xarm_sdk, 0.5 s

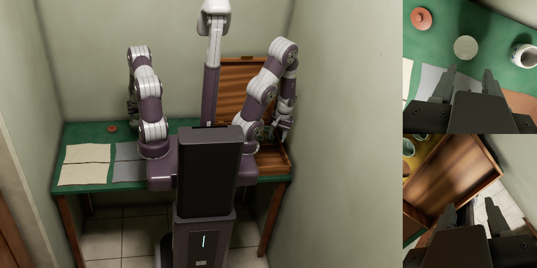R 181 -381 211, 0 1 -100, -50 -87 -1, 51. L 460 263 120, 22 3 -98, 17 -98 1, 47. Base. Camera -1055 196 1350, 74 -13 -66, -13 -99 6
right.set_servo_cartesian([180.8, -381.4, 210.8, -179.4, 0.6, -30.0])
right.set_gripper_position(463)
left.set_servo_cartesian([460.1, 263.1, 120.5, 179.7, -12.8, 10.1])
left.set_gripper_position(423)
base.move(0.0, 0.0, 0.0)

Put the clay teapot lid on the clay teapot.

right.set_servo_cartesian([180.8, -381.2, 210.8, -179.6, 0.6, -30.0])
left.set_servo_cartesian([492.1, 378.0, 103.8, 180.4, -12.4, 22.4])
left.set_gripper_position(397)
base.move(-0.1, 0.0, 0.0)
